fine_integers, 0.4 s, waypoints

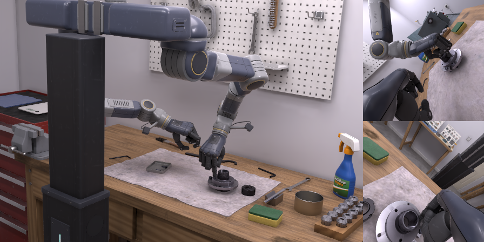R 430 -112 63, 0 -1 -100, -99 -11 0, 0, tips 21 44 80, 17 47 124, 6 43 74, -10 40 66, -22 39 60. L 503 39 101, 40 -32 -86, -15 90 -40, 9, tips 18 -30 106, 18 -64 108, 6 -44 74, -10 -40 66, -21 -39 60. Base. Camera -932 -956 677, 78 57 -26, 60 -80 4
42964,-11193,6256,23386,-20884,18,0,2146,4383,8029,1728,4748,12443,582,4333,7420,-987,4033,6583,-2230,3894,5969,50265,3870,10102,-3186,26991,-5288,859,1807,-3014,10605,1781,-6369,10760,623,-4377,7436,-994,-3992,6592,-2104,-3887,5974,0,0,0

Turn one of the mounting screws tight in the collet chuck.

42792,-11325,5385,23086,-21359,-5,0,2146,4391,7993,1733,4798,12502,582,4334,7413,-984,3991,6628,-2218,3865,6023,50219,3920,10120,-3184,26988,-5286,850,1823,-3085,10606,1777,-6351,10748,617,-4309,7374,-1000,-4016,6506,-2075,-3882,5980,1,1,2
